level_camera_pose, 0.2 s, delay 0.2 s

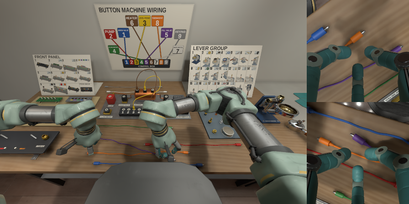R 67 482 206, 28 96 -8, -92 29 27, 24, tips 0 -20 147, 17 10 147, -17 10 147. L -286 482 228, -29 96 2, -96 -29 4, 23, tips 0 20 147, 17 -10 146, -17 -10 146. Base. Head 0 42. Camera 548, 0 68 74, 100 0 0
R517620301528596492408529527024t500500500i500500500m500500500 L428621307471596502404471504023t500500500i500500500m500500500 B500500500 E500500

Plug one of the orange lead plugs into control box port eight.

L428625306471596500404471503023
